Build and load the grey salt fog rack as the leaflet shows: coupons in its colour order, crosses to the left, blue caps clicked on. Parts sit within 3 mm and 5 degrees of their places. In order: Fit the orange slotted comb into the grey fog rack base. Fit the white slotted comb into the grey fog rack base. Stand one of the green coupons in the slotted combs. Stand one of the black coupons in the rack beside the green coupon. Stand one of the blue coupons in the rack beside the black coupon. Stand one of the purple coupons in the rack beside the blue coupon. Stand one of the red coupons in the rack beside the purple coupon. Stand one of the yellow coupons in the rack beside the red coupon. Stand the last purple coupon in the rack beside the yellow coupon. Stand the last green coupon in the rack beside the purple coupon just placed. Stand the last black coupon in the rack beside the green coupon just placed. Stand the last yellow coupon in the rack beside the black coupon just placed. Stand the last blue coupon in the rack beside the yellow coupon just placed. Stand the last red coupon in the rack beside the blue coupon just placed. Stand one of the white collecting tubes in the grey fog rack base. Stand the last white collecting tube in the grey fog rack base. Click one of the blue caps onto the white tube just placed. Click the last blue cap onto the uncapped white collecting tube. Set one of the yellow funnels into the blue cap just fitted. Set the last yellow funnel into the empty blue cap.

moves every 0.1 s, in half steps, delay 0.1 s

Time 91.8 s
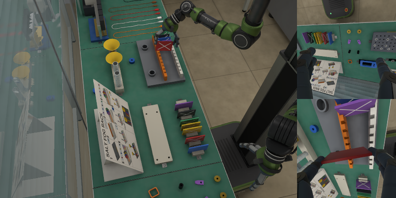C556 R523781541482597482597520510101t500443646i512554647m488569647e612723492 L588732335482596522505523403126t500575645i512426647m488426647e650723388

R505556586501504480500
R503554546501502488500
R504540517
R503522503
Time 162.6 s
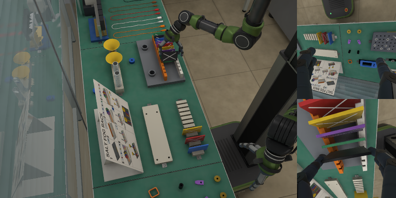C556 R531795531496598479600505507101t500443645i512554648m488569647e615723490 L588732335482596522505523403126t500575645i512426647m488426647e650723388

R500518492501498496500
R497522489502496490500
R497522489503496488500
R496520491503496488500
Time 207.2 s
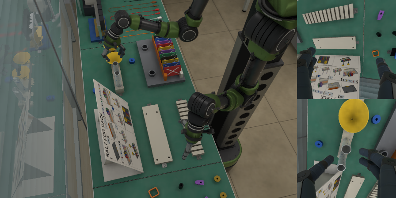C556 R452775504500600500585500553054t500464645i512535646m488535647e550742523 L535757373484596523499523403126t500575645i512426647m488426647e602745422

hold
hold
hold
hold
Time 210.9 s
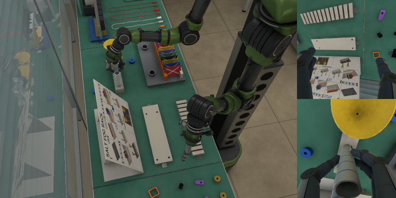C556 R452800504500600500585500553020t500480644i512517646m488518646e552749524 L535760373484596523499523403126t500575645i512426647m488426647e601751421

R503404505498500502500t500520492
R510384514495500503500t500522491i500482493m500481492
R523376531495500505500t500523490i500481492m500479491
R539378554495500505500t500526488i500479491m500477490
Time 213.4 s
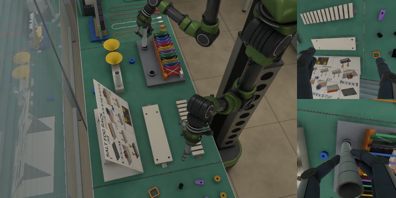C556 R492790564500600500591500541019t500481644i512517646m488517646e577750522 L535760373484596523499523403126t500575645i512426647m488426647e601751421

R502514500
R504514501
R504516501
R504518501
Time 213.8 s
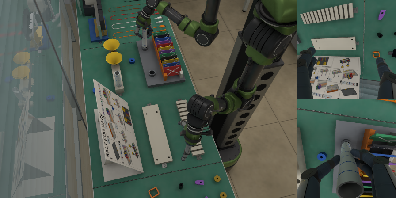C556 R492792564504600501591496541019t500481644i512517646m488517646e576750523 L535760373484596523499523403126t500575645i512426647m488426647e601751421

R502526500
R502532500
R502534498
R502530498
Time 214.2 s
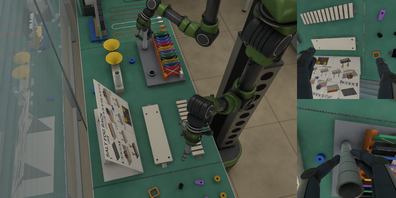C556 R492796564504600501591496541019t500481644i512517646m488517646e577750522 L535760373484596523499523403126t500575645i512426647m488426647e601751421

R502522500
R502514500
hold
hold
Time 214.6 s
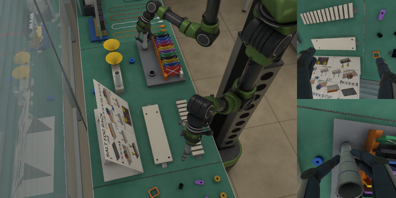C556 R492801564504600501591496541019t500481644i512517646m488517646e577750522 L535760373484596523499523403126t500575645i512426647m488426647e601751421

hold
R502500500t500521491i500482492m500480491
Rt500507498i500494498m500493498
Rt500499500i500501500m500501500
R502500500t500498500i500502500m500502500
Rt500497500i500503500m500503500
Rt500497500i500504500m500504500
Rt500486501i500515500m500515500
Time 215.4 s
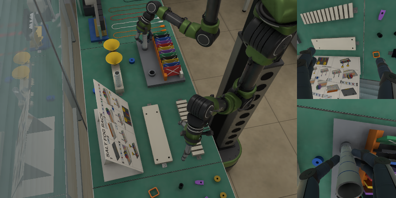C556 R492801564504600501591496541025t500478644i512519646m488520647e577750522 L535760373484596523499523403126t500575645i512426647m488426647e601751421

hold
Rt500491501i500511500
R502492500
R502472500
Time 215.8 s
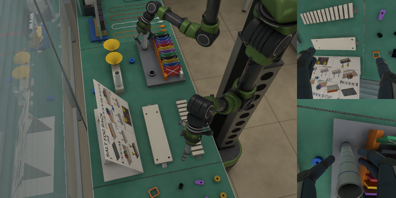C556 R492801564504600501591496541051t500465645i512533646m488534647e577750522 L535760373484596523499523403126t500575645i512426647m488426647e601751421

R502450500t500499500
R502428500
R502416500
R500408498
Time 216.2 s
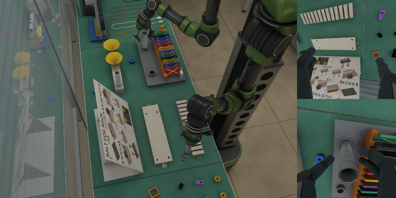C556 R492794564503600501591497541054t500464645i512535646m488535647e577750522 L535760373484596523499523403126t500575645i512426647m488426647e601751421

R496408487500498500500
R480410456500494502500
R464418420500488502500
R447440387498484502500
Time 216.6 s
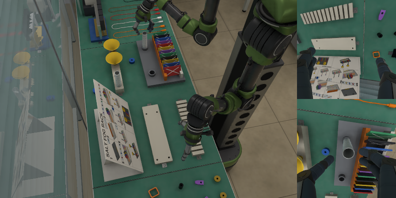C556 R491779561503600501591497542054t500464645i512535646m488535647e574751524 L535760373484596523499523403126t500575645i512426647m488426647e601751421

R439462367496482501500
R434480358496482501500
R433490354496482501500
R433494354495482503500
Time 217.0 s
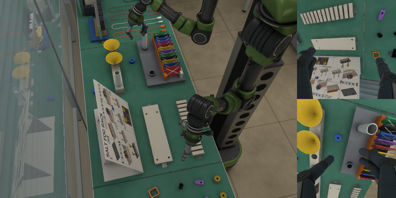C556 R481770540502600501586498551054t500464645i512535646m488535647e570751526 L535760373484596523499523403126t500575645i512426647m488426647e601751421

R431498353497484504500
R431502353497484504500
R431508353497484504500
R433520356497486504500
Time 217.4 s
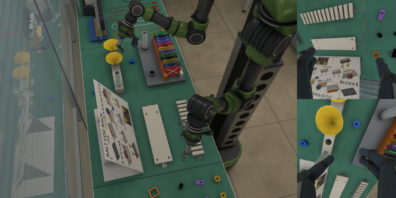C556 R469770515501600500580499559054t500464645i512535646m488535647e560750526 L535760373484596523499523403126t500575645i512426647m488426647e601751421

R439536367499488504500
R452560394500490502500
R467578427
R482588462
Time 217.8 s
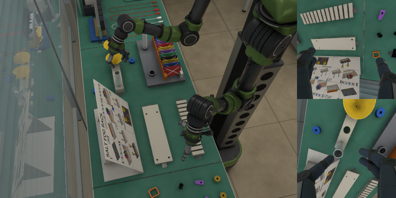C556 R458775492500600500576500565054t500464645i512535646m488535647e550748521 L535760373484596523499523403126t500575645i512426647m488426647e601751421

R494588487500498502500
R500580500
R502566502
R502540500
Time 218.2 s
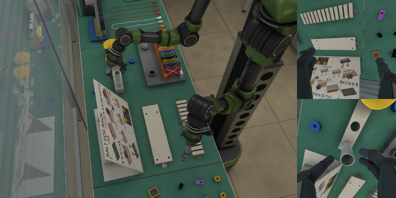C556 R455790487501600500574499567054t500464645i512535646m488535647e551748520 L535760373484596523499523403126t500575645i512426647m488426647e601751421

hold
hold
hold
hold
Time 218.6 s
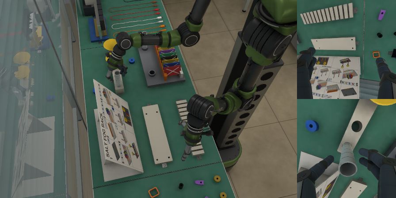C556 R455795487500600500574500567054t500464645i512535646m488535647e551748520 L535760373484596523499523403126t500575645i512426647m488426647e601751421

R502512502t500505500i500495500m500495500 L502498500
R502526502
R502536502500502500500t500505500i500495500m500495500
R502534502t500505500i500495500m500495500
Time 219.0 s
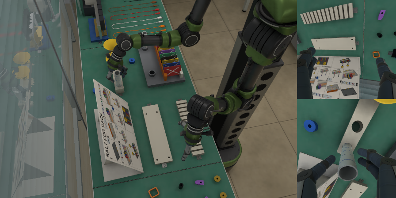C556 R455798487500600500574500567046t500468645i512531646m488531647e552748521 L535760373484596523499523403126t500575645i512426647m488426647e601751421

R502524502t500505500i500495500m500495500
R502514502t500505500i500495500m500495500
R502508500t500505500i500495500m500495500
R502504500t500505500i500495500m500495500
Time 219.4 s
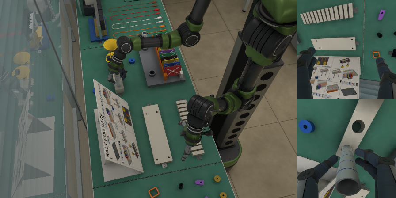C556 R455802487500600500575500566035t500473645i512526646m488526647e552748521 L535760373484596523499523403126t500575645i512426647m488426647e601751421

R502502500t500505500i500495500m500495500
Rt500505500i500496500m500495500
Rt500505500i500496500m500495500
Rt500499500i500496500m500498500
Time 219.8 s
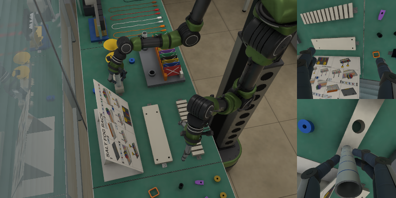C556 R455803487500600500575500566024t500479646i512520646m488521647e552748521 L535760373484596523499523403126t500575645i512426647m488426647e601751421

Rt500501500i500499500
Rt500513495i500492497m500490496
R502488500t500526488i500483493m500481492
R502468500t500528486i500480491m500478491
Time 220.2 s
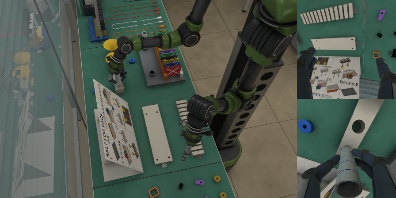C556 R455803487500600500575500566021t500481645i512519646m488519646e552748521 L535760373484596523499523403126t500575645i512426647m488426647e601751421

R502442500t500526487i500479491
R502422502498500502500i500478491m500478491
R519410509m500477491
R549406523497502504500t500527486i500476490m500476490
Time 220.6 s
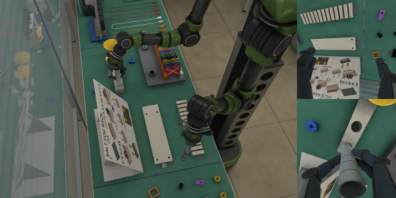C556 R455793487499600500575501566019t500482644i512519646m488519646e552748521 L535760373484596523499523403126t500575645i512426647m488426647e601751421

R582416539497506504500t500528485i500475489m500475489
R612436553497508504500
R629458560500510502500t500528486
R639474564500510500500
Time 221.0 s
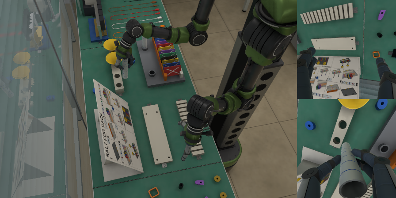C556 R469779494497600498577504564019t500483644i512519646m488519646e562750524 L535760373484596523499523403126t500575645i512426647m488426647e601751421

R638490566500510500500
R638506566500512498500
R624528557503510496500
R598550544503508492500
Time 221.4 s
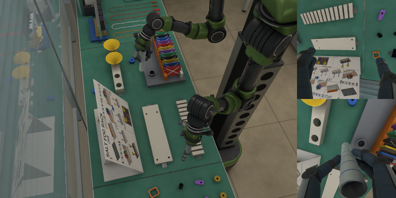C556 R493778505496600498581504559019t500483644i512519646m488519646e587749528 L535760373484596523499523403126t500575645i512426647m488426647e601751421

R564560530503506492500
R534558516
R513542506
R504522503502500498500
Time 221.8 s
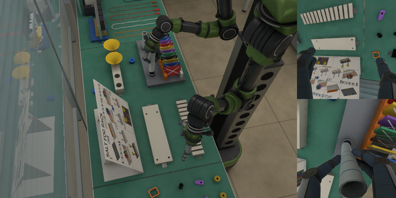C556 R503788510500600500583501556019t500483644i512519646m488519646e603745529 L535760373484596523499523403126t500575645i512426647m488426647e601751421

hold
hold
hold
R500506498505500497500
R499512496508500491500
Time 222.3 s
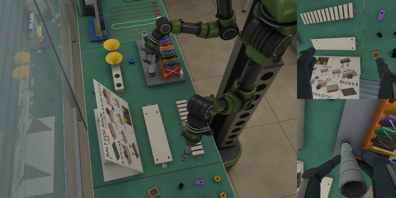C556 R504790510500600501583499556019t500483644i512519646m488519646e603745529 L535760373484596523499523403126t500575645i512426647m488426647e601751421

R499516496508500491500
R498514498
R500514500
R502518502
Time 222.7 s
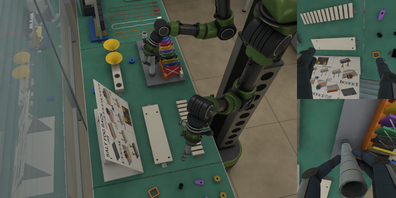C556 R503792509504600505583494556019t500483644i512519646m488519646e600746530 L535760373484596523499523403126t500575645i512426647m488426647e601751421

R504526501t500527487i500475488
R504532501
R502534500
R502532502
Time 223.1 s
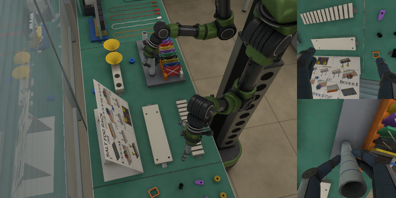C556 R503796509505600505583494556019t500482644i512519646m488519646e600746530 L535760373484596523499523403126t500575645i512426647m488426647e601751421

R500524502
R502514500
R502506500
R502502500
